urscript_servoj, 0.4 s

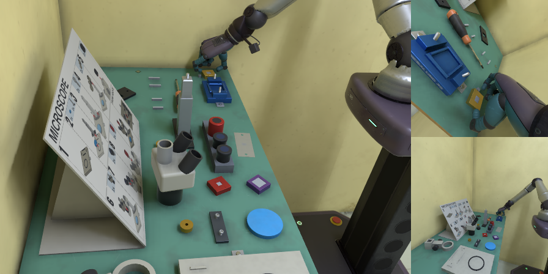R joints 80 58 38 96 3 7 -82, 461 -395 16, 5 -27 -96, 99 16 0, 32, tips 16 15 108, 16 79 109, 6 43 74, -10 40 66, -21 39 60. Torso joints 648. Base. Camera 727 803 637, -19 -79 -59, -98 16 10
servoj([1.3969, 1.0042, 0.6565, 1.6712, 0.0536, 0.1200, -1.4388])
rq_move(171)
set_thumb([0.016, 0.015, 0.108])
set_index([0.016, 0.079, 0.109])
set_middle([0.006, 0.043, 0.074])
set_ring([-0.010, 0.040, 0.066])
set_little([-0.021, 0.039, 0.060])
set_torso([0.648])
set_base([0.000, 0.000, 0.0000])

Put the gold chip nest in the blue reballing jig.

servoj([1.3943, 1.0315, 0.6525, 1.6628, 0.0439, 0.1062, -1.4468])
rq_move(194)
set_thumb([0.017, 0.021, 0.106])
set_index([0.016, 0.072, 0.108])
set_middle([0.006, 0.043, 0.075])
